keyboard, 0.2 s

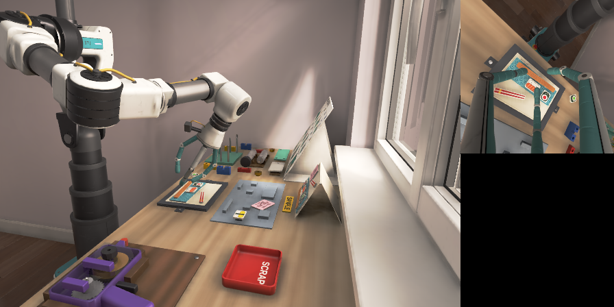R -143 332 925, -52 83 19, 11 -15 98, 50, tips 0 -31 200, 27 16 200, -28 16 200. Base. Camera 395, 0 27 96, 100 1 0

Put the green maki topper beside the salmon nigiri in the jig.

> d1 r4 w37 i2 e6 j1 x6 thumb 0 -2 0 index 1 1 0 middle -2 1 0
